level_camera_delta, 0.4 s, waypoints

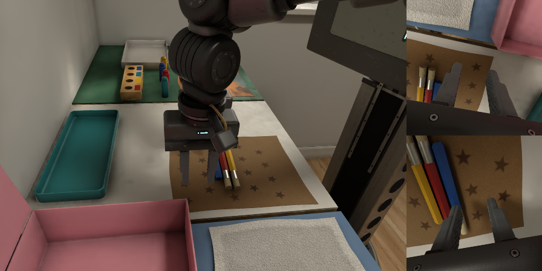R 20 386 542, 0 100 0, -99 0 -13, 34. L 10 338 367, 1 100 0, -99 1 -14, 34. Base. Camera 441, 3 57 82, 100 -6 0

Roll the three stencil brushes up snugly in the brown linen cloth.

R432531533 L462573540500500501500 B500500500
